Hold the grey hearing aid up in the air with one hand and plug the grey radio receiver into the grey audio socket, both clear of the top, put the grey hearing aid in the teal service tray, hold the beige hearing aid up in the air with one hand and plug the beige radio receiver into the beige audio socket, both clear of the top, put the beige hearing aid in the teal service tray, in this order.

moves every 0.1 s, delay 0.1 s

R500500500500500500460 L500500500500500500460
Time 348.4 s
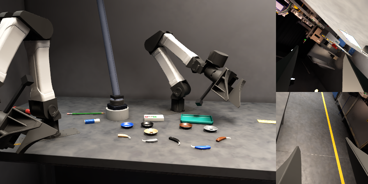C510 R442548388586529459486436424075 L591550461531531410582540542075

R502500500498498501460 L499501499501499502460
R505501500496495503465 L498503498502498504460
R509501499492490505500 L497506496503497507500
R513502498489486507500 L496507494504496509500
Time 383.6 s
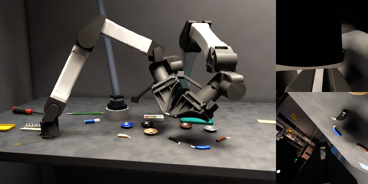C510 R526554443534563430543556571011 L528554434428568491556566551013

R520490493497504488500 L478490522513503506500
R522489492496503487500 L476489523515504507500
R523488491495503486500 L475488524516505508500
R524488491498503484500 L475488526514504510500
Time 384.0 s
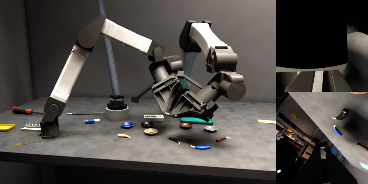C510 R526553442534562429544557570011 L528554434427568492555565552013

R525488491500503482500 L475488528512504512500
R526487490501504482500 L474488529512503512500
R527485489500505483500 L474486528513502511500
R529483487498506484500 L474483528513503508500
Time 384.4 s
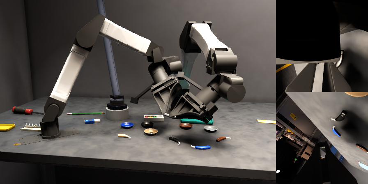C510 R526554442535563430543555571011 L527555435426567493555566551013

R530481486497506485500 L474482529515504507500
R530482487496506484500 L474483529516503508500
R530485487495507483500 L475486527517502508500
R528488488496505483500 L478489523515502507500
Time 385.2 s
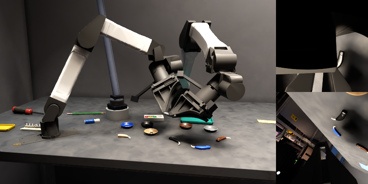C510 R525553443533563430543556571011 L527554435427568492555566552013

R501501503500499500500 L506503493498498497500
R499501503500499500500 L506503493
hold
L504502494
L504502494498499498500
R498500500499499501510
R498500500500499501508
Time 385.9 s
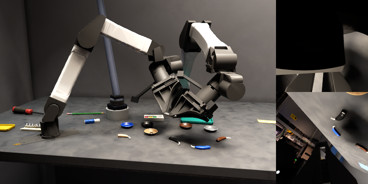C510 R526554444534563431542556572011 L529555434428569491556565552013

R498500500500500501500
hold
R498499502
R492496509 L504502496
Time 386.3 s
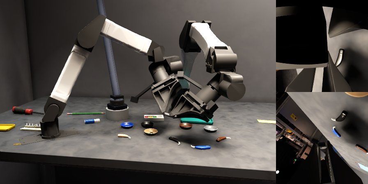C510 R525554444534563431541556572019 L529555434428569490556566551013

R484494515501500501500 L506503497500500498500
R475494519505500504500 L513506505502501495500
R468497517510501508500 L519509515504504493500
R469503510514502511500 L524511524506506490500
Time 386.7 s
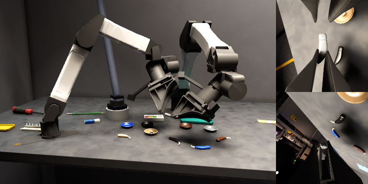C510 R521553448533565432540556573019 L531555434429570491557564551013

R472509502517503513500 L526511531507508489500
R475513499518503514500 L528511536508509489500
R476513496519503514500 L529510540508509488500
R476513496518503515500 L530508541507509488500
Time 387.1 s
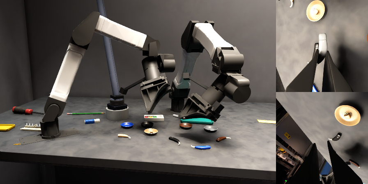C510 R512556450521581445534547581019 L539559443438578502569553550013

R476512496518503515500 L530506540507508487500
R476511496518503515500 L529505539507508487500
R477512495518503515500 L527505538507508487500
R479514495518503516500 L526505539507508487500
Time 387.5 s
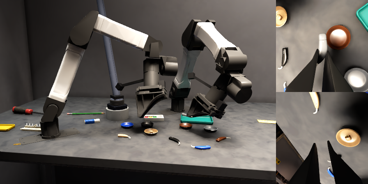C510 R504560449505593463530534589019 L549562457451586515580537547013

R480516495518503516500 L526505541507508486500
R480517495518503517500 L527504542507509486500
R482516494517502516500 L528504542507509485500
R482515494518503515500 L526507538507509486500
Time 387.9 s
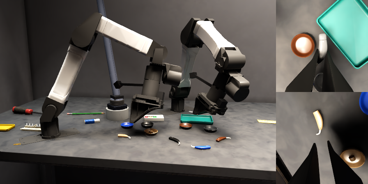C510 R497565447486598484529519594019 L558564471468591527589520541013

R483512496518503514500 L522512533506507488500
R487508498517504511500 L515517522504505492500
R491504501514504507500 L509519512502503495500
R494502501511503505500 L504518504
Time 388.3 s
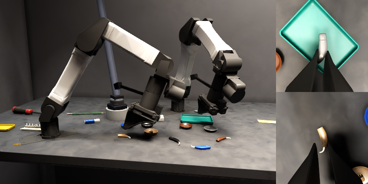C510 R491570445470595505530504595019 L566568482484592536594503534013

R496500501509503503500 L502517502
R497500501506502502500 L501514502
R498500501504502502500 L501511502
hold
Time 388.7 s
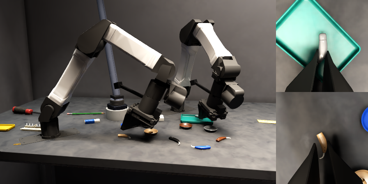C510 R490570446467593517533494594019 L567573483486592536595502533013

hold
hold
L501502501501500500511
hold
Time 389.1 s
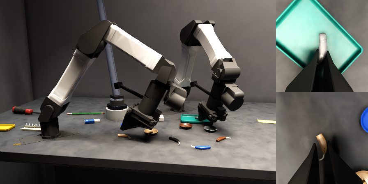C510 R489570446466592518534494594019 L567575483486592536595502533013

hold
hold
L501499500500501500500
L500488500
L499476498498502501500
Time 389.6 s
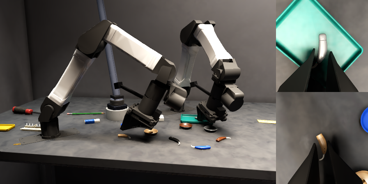C510 R489570446466592518534494594019 L566575483486592537595502532024

L497471494493506503500
L494473490489511506500
L491480488486515508500
L489487488486517509500
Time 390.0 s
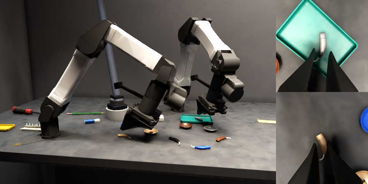C510 R489570446466592518534494594019 L565567482485593532596507526024

L489491488485517509500
L490494487485517508500
L490495487485517508500
L490496488485517508500
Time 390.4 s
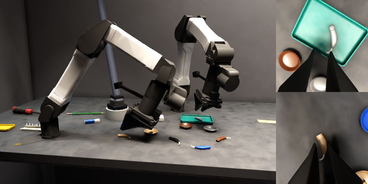C510 R489570446466592518534494594019 L562563477480596519598519505024

L489496488485517508500
L489496488485517508500
L489496488485517508500
L489495489485516509500
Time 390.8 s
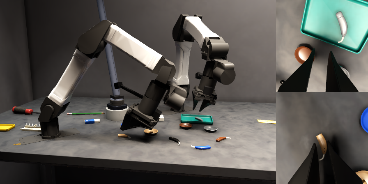C510 R489570446466592518534494594019 L559562473474596507594527481024

L489495490485516509500
L489494491485517509500
L490494491485517509500
L490494491484517509500
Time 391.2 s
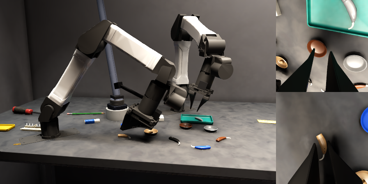C510 R489570446466592518534494594019 L555560469464593496586531459024

L489495490484517508500
L490495489484516508500
L490495489485516508500
L489495490485516509500
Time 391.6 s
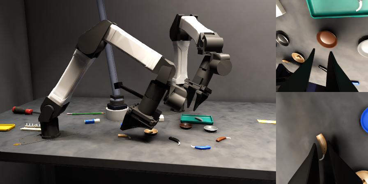C510 R489570446466592518534494594019 L552559466454588488572529437024

L488495490485516509500
L488495489485516509500
L488494488485516508500
L487494487485516508500
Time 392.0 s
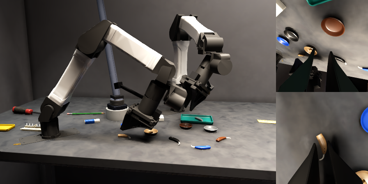C510 R489570446466592518534494594019 L548557462442580483555524420024

L488493486484515508500
L488491486483514507500
L487489487483513506500
L489488488483511505500
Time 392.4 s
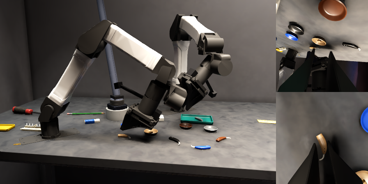C510 R489570446466592518534494594019 L543555458432571481538512408024

L491489491486509503500
L493491493489507502500
L495495496493505501500
hold
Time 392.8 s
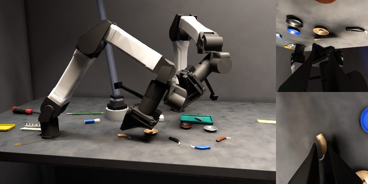C510 R489570446466592518534494594019 L540551455427564478527498404024

hold
hold
R499507501501499501511
R499513500502499502500
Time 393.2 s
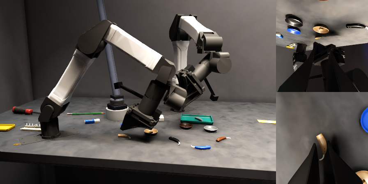C510 R489570446466592518534494594019 L540551455426564478525495403024

R499518499502499503500
R498517499502499503500
R499514499501500503500
R499510499501500502500
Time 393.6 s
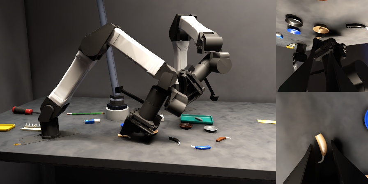C510 R489575446464591519533493594030 L540551455426564478525495403024

hold
hold
hold
R500503499500500501492 L499498500499500501495
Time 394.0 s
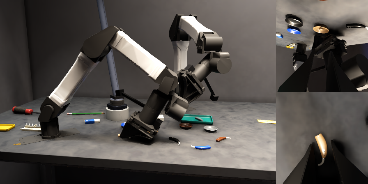C510 R489577446462590520533493594030 L540551455426564478525495403024

hold
R500502499501500500492 L498499500
R500502500501500500492
R500502500500500500493
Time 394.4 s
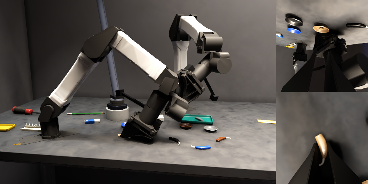C510 R489577446462590520533493594017 L540551455426563478525495403019

R500502500500500500494
hold
hold
R500500499500501500495 L498499500
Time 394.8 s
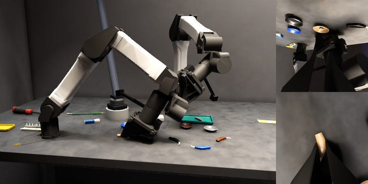C510 R489577446462590520533493594013 L540551455426563478525495403019

R500489499 L495501498499502500500
R500477498501503499500 L492504496500503500500
R500471493502509497500 L488507494500504500500
R500472488504515495500 L487508494501505501500
R501479485505520494500 L488507495501505500500
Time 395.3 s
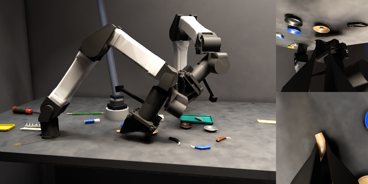C510 R489572445463590522536492593013 L538552454425563480522495403019

R501486486505521494500 L489505496501504500500
R498492486506521495500 L491504497500503500500
R497494485506522495500 L492503497500503500500
R497495484506522494500 L492503497500503500500
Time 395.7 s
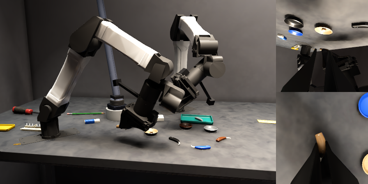C510 R489566440475591535556484581013 L534554453424563484517496402019

R497495483505522494500 L491504497500503500500
R496496483505522494500 L490504497500503500500
R495495483505522494500 L489503497500504500500
R494495483505522494500 L488503497500504500500
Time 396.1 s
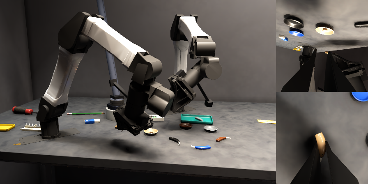C510 R488565433492589545573475563013 L531555452423563487514496401019

R493494483505522493500 L488504496500504500500
R493493482505522493500 L487505496500504500500
R493493482505522493500 L487506495500505500500
R493493483505522493500 L487505496500505500500
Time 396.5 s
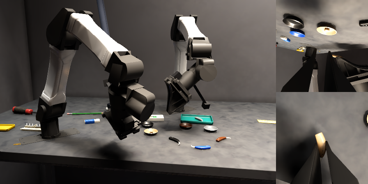C510 R485563427510586550585466541013 L527557451423563491509497400019

R494493483505522493500 L487505496499504500500
R494494483505522493500 L487504496499504500500
R494494482505521494500 L486505496500504500500
R493494482506521494500 L486505496501504500500
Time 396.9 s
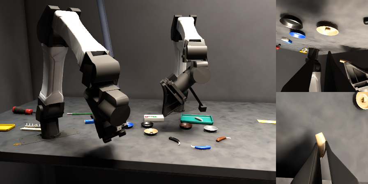C510 R483561421530582549589458516013 L522558450422563494504496400019

R492494482506522494500 L485505496500504500500
R492494482506522493500 L485504495499504500500
R492494482505522493500 L486504495499504500500
R491493482505522493500 L489506495
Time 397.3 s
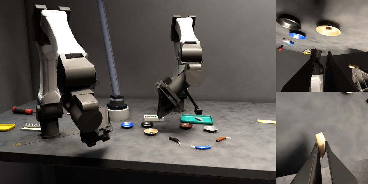C510 R480560415547576545587452490013 L517560449422563499499496400019

R490493483504522493500 L491508496500502500500
R489492484504521493500 L494510496
R489493486503518493500 L496512497
R491494488502515493500 L497513499
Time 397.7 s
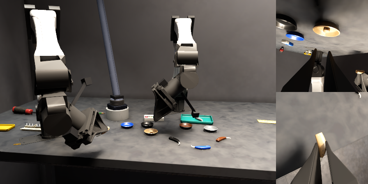C510 R476558409563570535578446467013 L514562448422562500496496400019

R494495492501511495500 L498512501
R496496495501507497500
hold
hold
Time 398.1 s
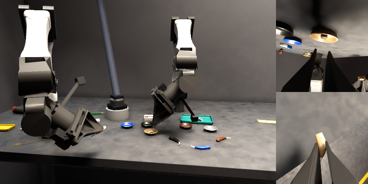C510 R473556406571565527569443456013 L513566447422562500496495400019

hold
L497510502
L495516502
L494519502500501500500
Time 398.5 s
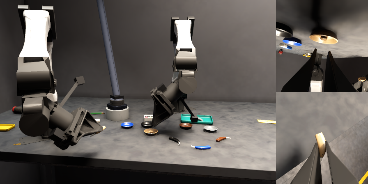C510 R473556405571565527569443455013 L513567447422562500496495400019

L495518502
L497514501
L498511501
L499507501
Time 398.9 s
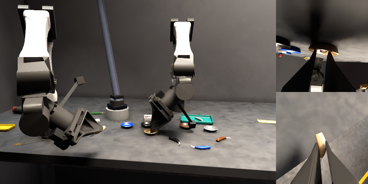C510 R473556405571565527569443455013 L511572448422562501495495400019

hold
L500504502501500499500
hold
L500503502501500499492
hold
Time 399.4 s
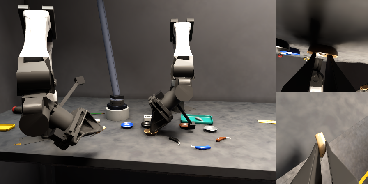C510 R473556405571565527569443455013 L511573448422562500495495400019

L501504501501500499494
hold
R501499500500502499500 L500501502501500499496
R500498500500504499500 L500491501501500499496
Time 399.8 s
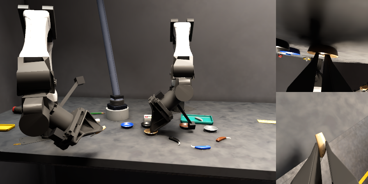C510 R473556405571565526569443455013 L511573447422562500495495400011

R499497501500507500500 L499480498500499499500
R496497502501511501500 L492471488497496497500
R495497503501514501500 L485469477493492496500
R494499502501516500500 L477475469490488494500
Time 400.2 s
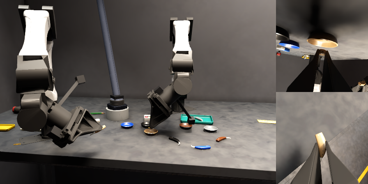C510 R473555406573565520565443449013 L510567446423564498498494400011

R494500501501516500500 L473483465489485494500
R494500500501517499500 L470487463488484494500
R494499500501518499500 L468486462488483495500
R494500500502518499500 L467484463487483495500
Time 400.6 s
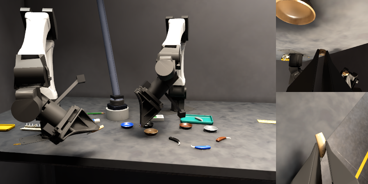C510 R470555406576564507553444437013 L501562434430568477514482403011

R494500500502518499500 L467486465487483495500
R492500499502518499500 L470488467488484495500
R491500499501518499500 L472489468488484495500
R493500500501517500500 L473489469489485495500
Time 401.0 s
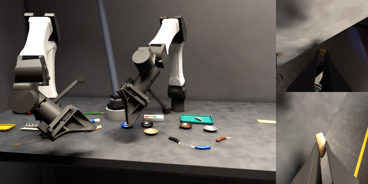C510 R468554407577563492538445426013 L491557423442567455531466411011

R496500501501514500500 L472490471491487496500
R501500502501510500500 L473493477494492498500
R504500503 L476497483496496500500
L484499490
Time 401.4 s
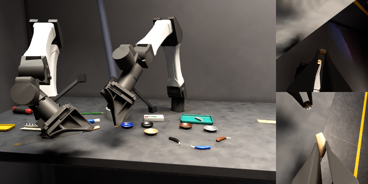C510 R467554408576563482526446420013 L482554414452565441540457419011

L491500494
hold
hold
L495495499498498500500
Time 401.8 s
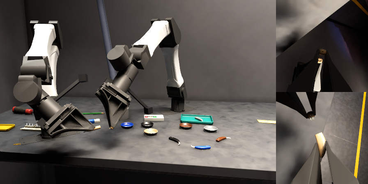C510 R468553408575563481525446419013 L480555412452564440541456420011

L493492500496496500500
L490493499496496500500
L489494497
L490495496
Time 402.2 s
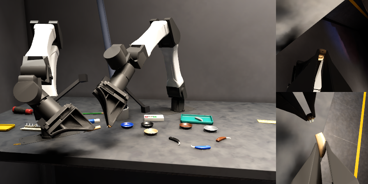C510 R468553408575563481525446420013 L477553412455563437543454423011

L492496495
hold
hold
hold
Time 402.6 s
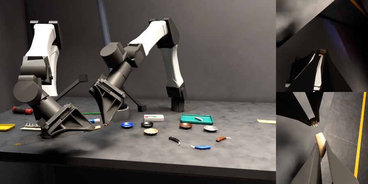C510 R468553408575563481525446420013 L475552411454562436544453424011

L497504498
L495505497
L495505497
L495504497
L495502496
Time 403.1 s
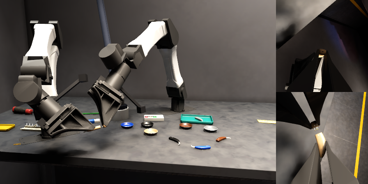C510 R468553408575563481525446420013 L474553410455562436544453423011

L495501496
hold
L497501499
hold
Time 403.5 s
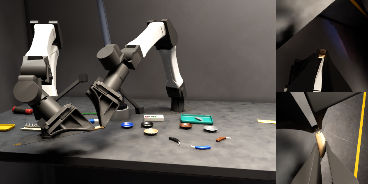C510 R468554408575563481524446419013 L473553409455562436544453423011

hold
L497499500500499501500
L496497500
hold
L497498499500500501500
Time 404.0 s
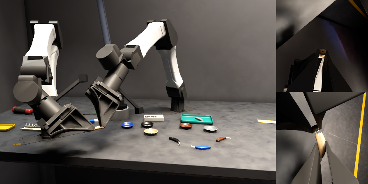C510 R468554408575563481525446420013 L473553409455562436545453424011

hold
hold
R504497508502498497500 L484490497497503505500
R507495514504495494500 L474481496495506509500
R509494517504493491500 L466475495494509513500
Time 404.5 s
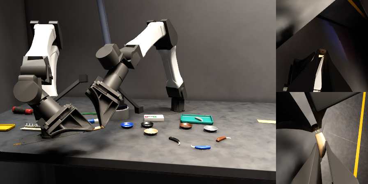C510 R468554408575564481526446420013 L473553409455562436545454424011

R510493519503491488500 L460471495494512517500
R510492520504491486500 L457467495493513519500
R511491521505491486500 L455464496491513518500
R511489522510491490500 L453463497486512515500
